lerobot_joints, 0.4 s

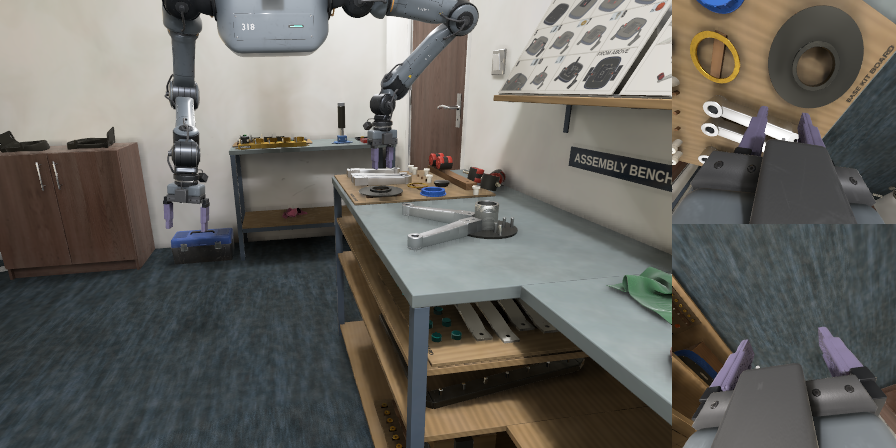R joints -42 12 -4 112 2 -68 21, 172 -295 -10, 4 -11 -99, -21 -97 10, 94. L joints -24 85 -89 131 32 -41 81, -55 351 96, 0 -1 -100, 23 -97 1, 45. Torso joints 539. Base. Camera 1425 -28 363, -94 13 -30, 15 99 -3
{"right_j1.pos": -42.2, "right_j2.pos": 11.9, "right_j3.pos": -3.8, "right_j4.pos": 112.3, "right_j5.pos": 1.6, "right_j6.pos": -68.3, "right_j7.pos": 21.2, "right_grip.pos": 100, "left_j1.pos": -24.2, "left_j2.pos": 84.8, "left_j3.pos": -89.5, "left_j4.pos": 130.6, "left_j5.pos": 31.8, "left_j6.pos": -40.8, "left_j7.pos": 81.0, "left_grip.pos": 48, "t1.pos": 538.6, "forward.pos": 0.0, "left.pos": 0.0, "turn_left.pos": 0.0}

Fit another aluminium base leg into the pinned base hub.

{"right_j1.pos": -42.0, "right_j2.pos": 11.9, "right_j3.pos": -3.9, "right_j4.pos": 111.9, "right_j5.pos": 1.7, "right_j6.pos": -68.0, "right_j7.pos": 21.2, "right_grip.pos": 100, "left_j1.pos": -35.4, "left_j2.pos": 70.4, "left_j3.pos": -99.9, "left_j4.pos": 120.9, "left_j5.pos": 59.0, "left_j6.pos": -34.7, "left_j7.pos": 104.5, "left_grip.pos": 48, "t1.pos": 540.3, "forward.pos": 0.1, "left.pos": -0.1, "turn_left.pos": 0.0}
